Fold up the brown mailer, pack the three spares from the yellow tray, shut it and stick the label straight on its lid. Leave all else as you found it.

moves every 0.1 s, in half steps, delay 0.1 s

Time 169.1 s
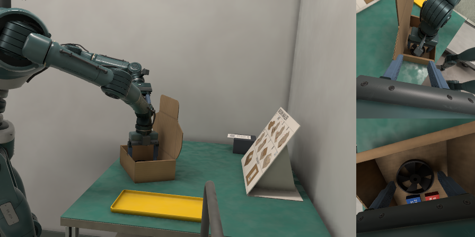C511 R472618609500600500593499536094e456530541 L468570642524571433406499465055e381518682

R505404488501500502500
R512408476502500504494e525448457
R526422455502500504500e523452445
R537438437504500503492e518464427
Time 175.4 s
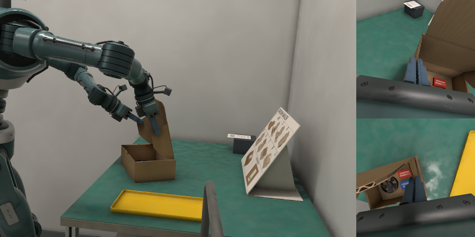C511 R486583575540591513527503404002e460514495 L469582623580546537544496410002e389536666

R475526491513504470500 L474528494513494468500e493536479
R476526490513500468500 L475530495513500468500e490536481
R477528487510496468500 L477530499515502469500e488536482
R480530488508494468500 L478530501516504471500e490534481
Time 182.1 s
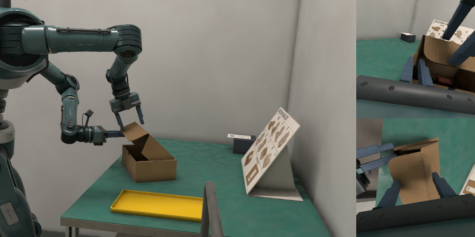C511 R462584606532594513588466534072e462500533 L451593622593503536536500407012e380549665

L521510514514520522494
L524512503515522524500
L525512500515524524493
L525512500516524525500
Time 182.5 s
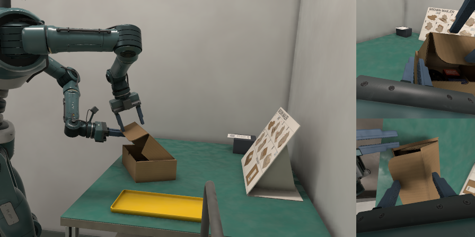C511 R462584606532594512588466534072e462500533 L455595625596515522520514403004e381541671

L525510500516522525495e499468523
L522510499515524524500
L522514499514524522500e501470515
L521522500513520520500e504478507
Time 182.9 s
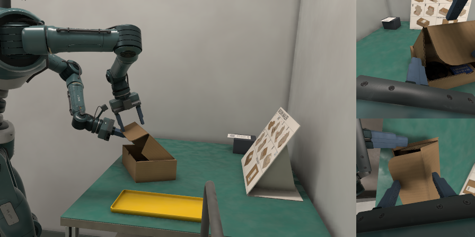C511 R462584606532594512588466534072e462500533 L460597625595531507498528404000e381534675

L515528499511516517500e501496502
L508536498e494518497
L501536497e493528490
L499524498499500503500e496516493
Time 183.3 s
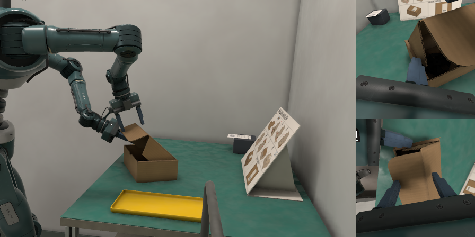C511 R462584606532594512588466534071e462500533 L463603625592539501487534407000e381535675

hold
hold
hold
hold
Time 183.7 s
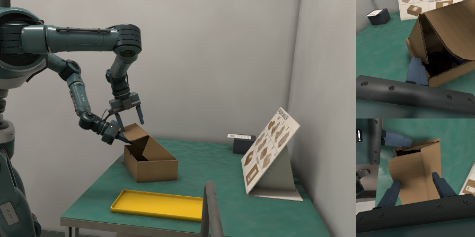C511 R462584606532594512588466534071e462500533 L463604626592539501487534407000e380536675

R511512503501506497500 L497516495500502504500
R519522506501508497500
R524528507503506496500
R527528508
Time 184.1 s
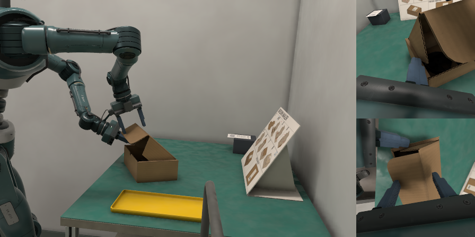C511 R464587607534593512588464530072e462502535 L463604626592538501487534407000e380536675

R530526509500500500500
R530522509497500506500
R526522506493500517500
R523522506492500527500
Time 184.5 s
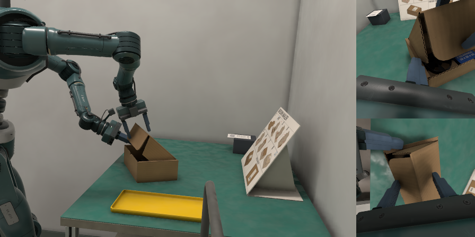C511 R469592609527596509591471531072e462506536 L463604626592538501487534407000e380536675

R521522505491500530500e496516514
R518524504493500524500e495520516
R514528504
R510532502501500497500
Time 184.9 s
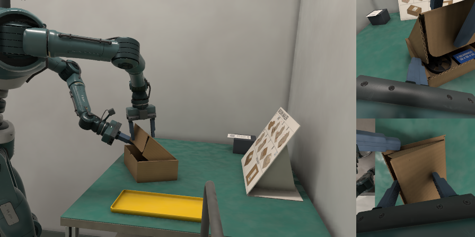C511 R472596610511599504594489532072e461510539 L463604626592538501487534407000e380536675

R499532498502500492500
R490530494503500489507
R482526492
R476520490500500500516
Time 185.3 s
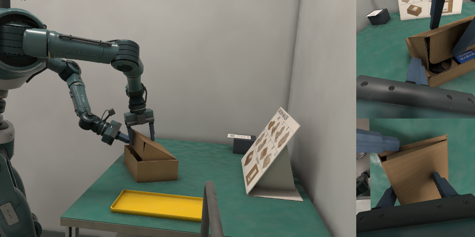C511 R470601609518598507593480532081e461511539 L463604626592539501487534407000e380536675

R476516490
R476512490498500505508
R472514490497500511500
R473518492495500512504
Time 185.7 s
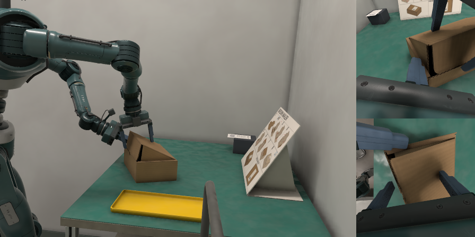C511 R466602607517598506593482531100e461512538 L463604626592539501487534407000e380536675

R477518494495498512500
R482518496498498513500
R485520497497500511500
R489524497498500508500e497510506
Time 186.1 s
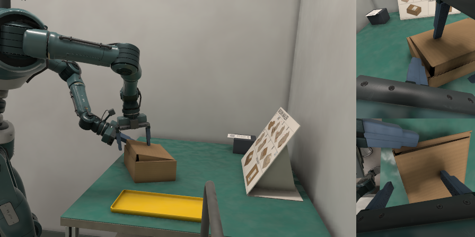C511 R463605607511599504594488531106e461514538 L463604626592539501487534407000e380536675

R494526497
R496526497
R496520497497500504500
R496514497
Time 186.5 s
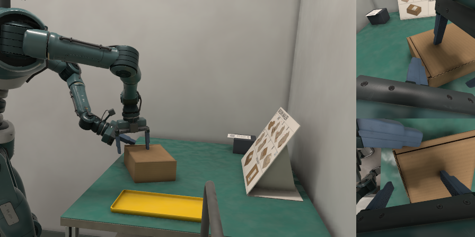C511 R463608606510599504594489531105e460516539 L463604626592539501487534407000e380536675

hold
hold
R496492497 L495490503
R497472495499502507492 L491468514500500504500
R507460487504512507500 L489448538510496502500e489454531
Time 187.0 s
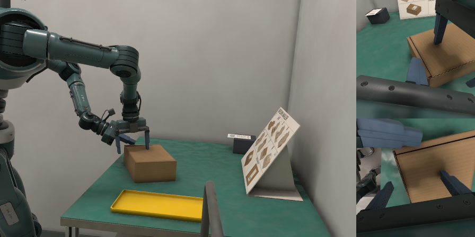C511 R463607606509600503595490531104e461514538 L462603626591540500486533407000e379534677

R513462477507522510489 L480448556519494501510e486448533
R519476472510528510500 L476464570526490502507e478464530
R521490471510532510492 L475484577531488504508e467488527
R521494471510532510500 L475490579536488503500
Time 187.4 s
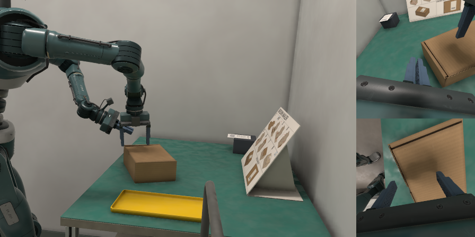C511 R466600601504600508599495513085e463512528 L458594639590541512490548413005e374526684

R520494469508532511491 L474490578535488502503
R521496468510532510500 L474490575533488503500e467500518
R521496471510532510492 L474490578533488503500e458510518
R521494471510532510500 L472490579535488502500
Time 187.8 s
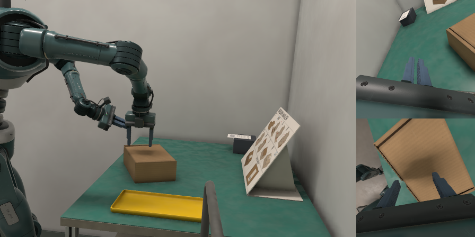C511 R471599594498599515599504488068e464512517 L452591657587538531496569428008e366525688

R521494471510532510492 L473488576535488502504
R522494470510532510500e495496453 L474486575536488503500
R522494470510530510491 L474486575536488503500e467506511
R522492470510530510500 L473488576533488503500e465504512
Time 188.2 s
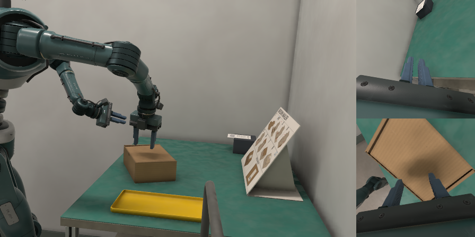C511 R476597588495597524593513464052e463512507 L446588674583529548500586449012e359525691

R521494471510532510491 L471490577533488503504e475500509
R522494470510532510500 L473486576535488502500e470506507
R522494470510532510492 L472486574535488502503e469510505
R522492470510532510500 L472486574533488503500e478502505
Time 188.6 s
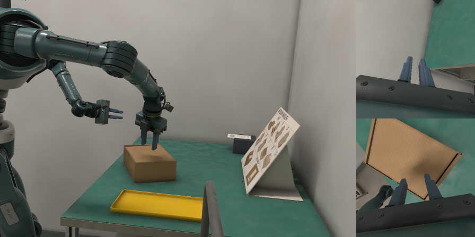C511 R481596581494594532580524445035e460513497 L439585691578516561501596473019e353526693

R522494470510532510491 L473486571533488503500e487496505
R525494471510532510500 L478488560529490503500
R523492472510532510492 L483490545522492502500
R522492470510532510500 L489496526512496501500
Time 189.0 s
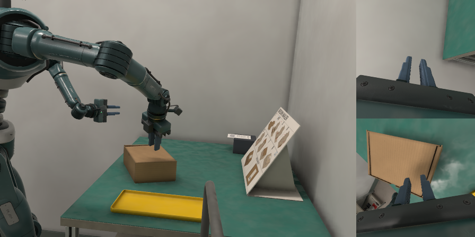C511 R486594575496591541561535429018e458513489 L434582705572502569500600496019e350526694

R522494470510532510493 L496500509504498500500
R524494469510532510500
R525492471512530509493
R522494473509528509500
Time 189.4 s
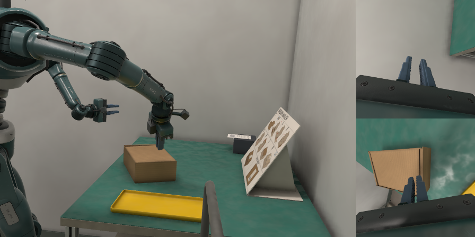C511 R491592568500587549539545420002e454514482 L433582707571500570500600500019e350526694

R519496476506524508500
R511496487505514504500
hold
hold
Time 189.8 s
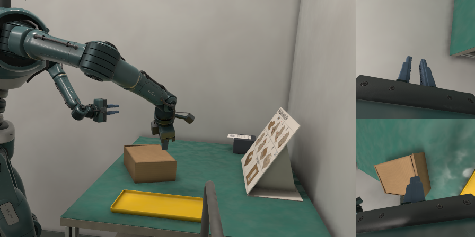C511 R494591564503585552525550417000e452514479 L433582707571500570500600500019e350526694

hold
R500502500500500500500
L499500498
R500500500
hold
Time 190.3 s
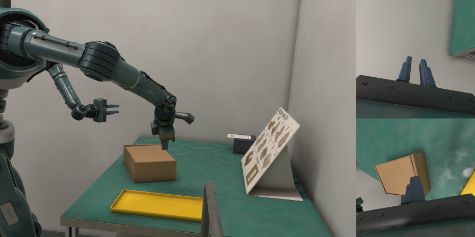C511 R494591564503585552525550417000e452514479 L433582707571500570500600500019e350526694

hold
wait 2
Re502498499 Le496502502
R500498500e501502497 Le496504505
Re497510495
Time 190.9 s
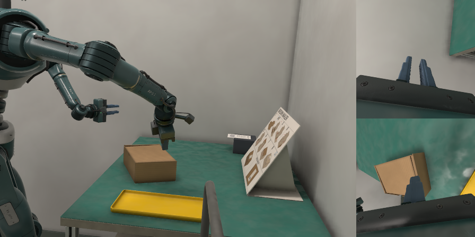C511 R494591564503585552525550417000e453514479 L433582707571500570500600500019e350527694

Re497512495 Le491508505
Re498512496 Le489510506
Re497516495 Le488512507
Re496518493 L500498500e488512507
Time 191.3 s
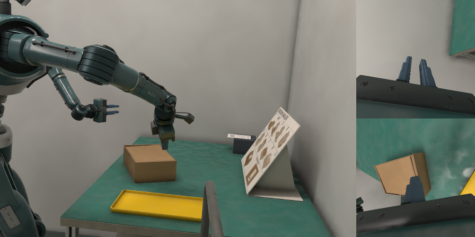C511 R494591564503585552525550417000e452517478 L433582707571500570500600500019e348529695

Re496520493 Le486514508
Re496522493 Le485516506
Re496524493 Le485518506
Re496526493 Le483518507
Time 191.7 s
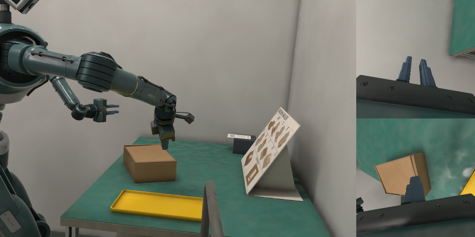C511 R495591564503585552525550417000e451522476 L433582707571500570500600500019e345532696

Re496528493 Le482522505
Re496526493 Le482522505
Re497528495 Le482522505
R498500501e497532495 Le481524503
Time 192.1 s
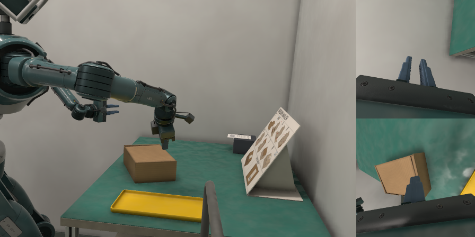C511 R495591564503585552525550417000e450528475 L433582707571500570500600500019e341537697

Re497526495 Le483522502
Re498522496 Le488520502
Re498526496 Le486522503
Re498530496 L502500499e483526502
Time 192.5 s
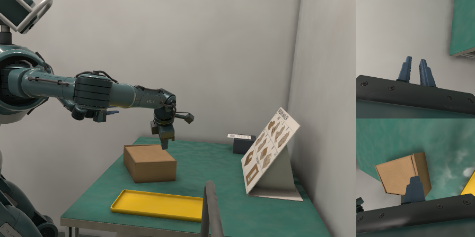C511 R494591564503585552525550417000e450534474 L433582707571500570500600500019e337542698

Re498528496 Le483526502
Re499528498 Le485526501
Re499528498 Le485524501
Re499524498 L500502500e488522502
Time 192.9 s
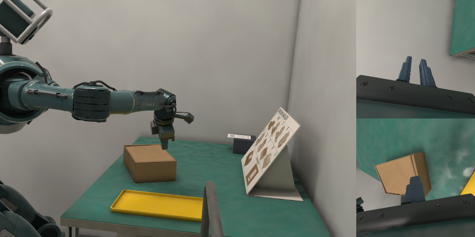C511 R494591564503585552525550417000e449541473 L433582707571500570500600500019e334548698

R500500500e500524500 Le488524502
R500502500e500528500 Le485526501
Re499524503 Le487524500
Re499526503 Le487526500
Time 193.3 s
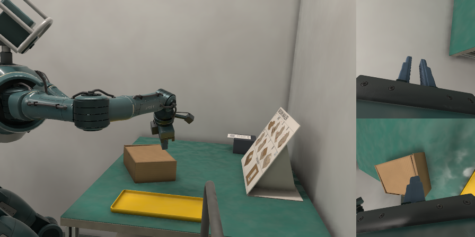C511 R494591564503585552525550417000e449546473 L433582707571500570500600500019e331553698

Re501528502 Le487528500
Re501522502 Le490520498
R500502500e501516502 L500502500e494514501
Re501514502 Le495512498
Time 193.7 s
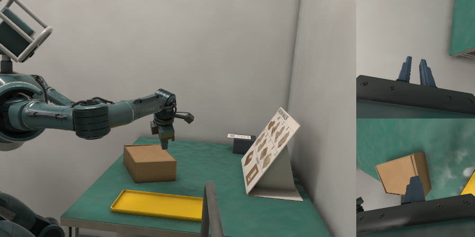C511 R494591564503585552525550417000e449551474 L433582707571500570500600500019e329558698

Re501510502 Le496508497
L500502500
hold
Re500502500 Le497504499
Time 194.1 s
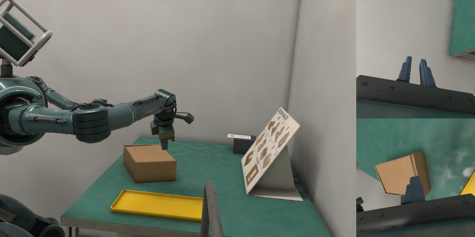C511 R494591564503585552525550417000e449552474 L433582707571500570500600500019e328559698

hold
hold
hold
hold
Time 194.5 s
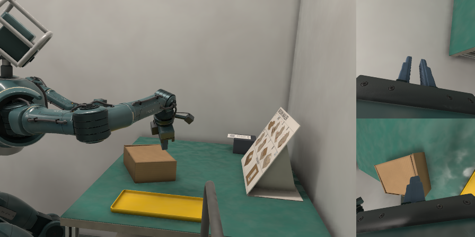C511 R494591564503585552525550417000e449553474 L433582707571500570500600500019e328560698

B500500499
B500502494
B501505486
B502508476
B502511466
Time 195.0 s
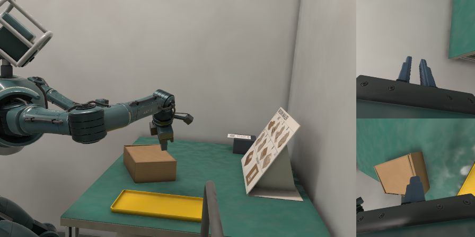C511 R494591560505585552521550416000e445553472 L438582705574500567500600500019e333560701

B503513457
B503516450
B504518443
B505520436
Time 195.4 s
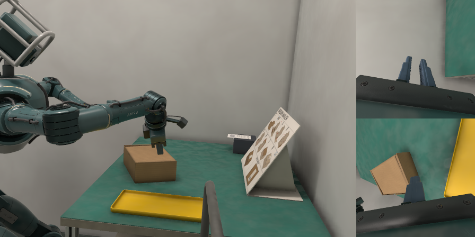C511 R490591545513585551508550414000e428553465 L457582697583500555500600500019e353560708

L500500500 B505522431
B505523427
B506523424
B506524422
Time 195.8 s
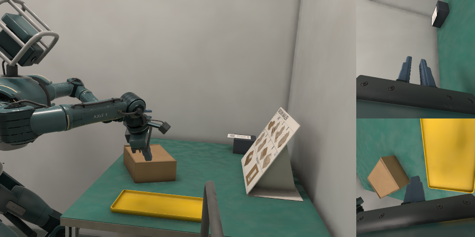C511 R480591524524585546489550414000e402553460 L482582680594500535500600500019e383560714

B506525422
B506524423
B506524424
B506523427
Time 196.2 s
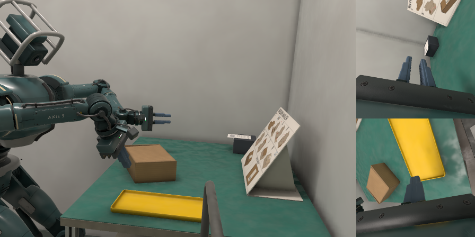C511 R465591505535585539468550419000e373553461 L504582655599500512500600500019e416560713

B505521432
B504519437
B504518443
B504516450
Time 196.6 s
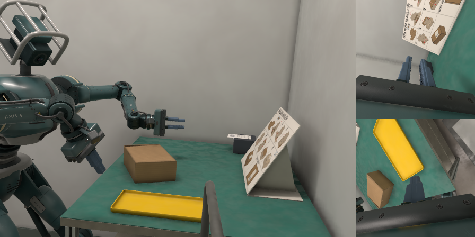C511 R449591492542585532453550427000e351553468 L517582632600500492500600500019e443560705

B503513459
B502510468
B501507477
B500504487
